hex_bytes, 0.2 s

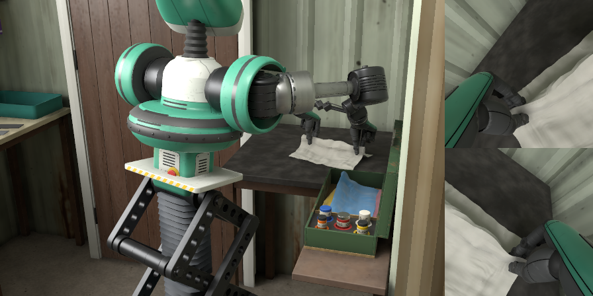R 455 664 1755, 0 100 0, 55 1 83, 0, tips 15 38 126, 25 51 126, 7 53 125, -10 43 56, -22 42 51. L 309 664 1869, 0 100 0, -67 0 -74, 0, tips 15 -39 125, 24 -52 125, 8 -53 126, -10 -43 56, -22 -42 51. Base. Camera 1487, -1 34 94, 100 3 0

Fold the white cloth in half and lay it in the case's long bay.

8047F678E800800800FFF80080080080080080080080080080080080080080080080180978B800800800FF4800800800800800800800800800800800800800800800800800800
